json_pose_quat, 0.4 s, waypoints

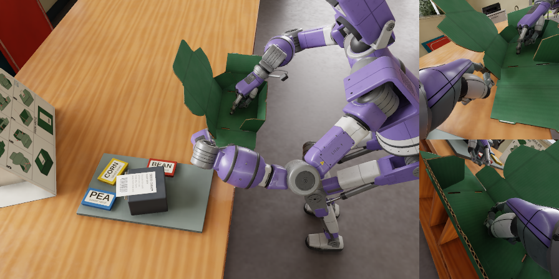R 472 -19 754, 5 4 -100, 83 56 7, 0, tips 33 78 95, 29 110 121, 5 40 64, -10 37 59. L 570 227 759, -18 -33 -93, -50 84 -20, 0, tips 33 -78 95, 29 -110 121, 5 -40 64, -10 -38 59. Base. Camera 467 1089 1737, 8 -68 -73, -99 -14 2
{"right": {"position": [0.472, -0.019, 0.754], "rotation": [0.012, 0.468, 0.883, 0.031], "gripper": 0.000, "thumb": [0.033, 0.078, 0.095], "index": [0.029, 0.110, 0.121], "middle": [0.005, 0.040, 0.064], "ring": [-0.010, 0.037, 0.059]}, "left": {"position": [0.570, 0.227, 0.759], "rotation": [0.132, 0.243, -0.951, 0.140], "gripper": 0.000, "thumb": [0.033, -0.078, 0.095], "index": [0.029, -0.110, 0.121], "middle": [0.005, -0.040, 0.064], "ring": [-0.010, -0.038, 0.059]}, "base": [0.000, 0.000, 0.000]}

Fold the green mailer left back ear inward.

{"right": {"position": [0.468, -0.022, 0.740], "rotation": [0.001, 0.467, 0.884, -0.001], "thumb": [0.032, 0.078, 0.095], "index": [0.026, 0.085, 0.126], "ring": [-0.010, 0.037, 0.060]}, "left": {"position": [0.541, 0.220, 0.782], "rotation": [0.138, 0.269, -0.949, 0.086], "index": [0.029, -0.110, 0.122]}}
